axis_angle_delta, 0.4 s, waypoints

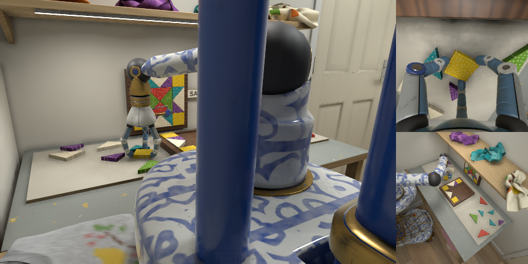R 550 49 29, 0 0 -100, -89 46 0, 58, tips 0 -36 147, 33 18 147, -34 18 147. Base. Camera -238 275 339, 84 -45 -29, -47 -88 2

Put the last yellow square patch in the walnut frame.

position: 0.6 -1.9 3.8; rotation: -0.01 -0.01 -1.00 10.1; gripper: 4.3; thumb: 0.0 0.2 0.0; index: -0.6 -0.2 -0.1; middle: 0.6 -0.2 -0.1
